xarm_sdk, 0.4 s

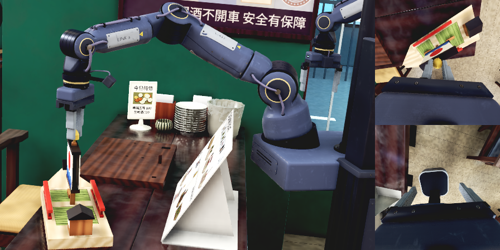R 367 -84 1059, 0 0 -100, 0 -100 0, 110. L 4 761 997, 0 0 -100, -84 55 0, 23. Base. Camera -1474 885 1433, 93 -26 -26, -25 -97 8
right.set_servo_cartesian([367.2, -84.4, 1059.2, 179.9, 0.1, 0.0])
right.set_gripper_position(850)
left.set_servo_cartesian([4.1, 761.3, 997.1, 179.9, 0.1, -123.2])
left.set_gripper_position(176)
base.move(0.0, 0.0, 0.0)

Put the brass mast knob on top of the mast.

right.set_servo_cartesian([367.3, -84.5, 1059.2, 180.0, 0.1, 0.0])
left.set_servo_cartesian([4.3, 760.8, 991.5, 179.9, 0.1, -123.2])
left.set_gripper_position(0)
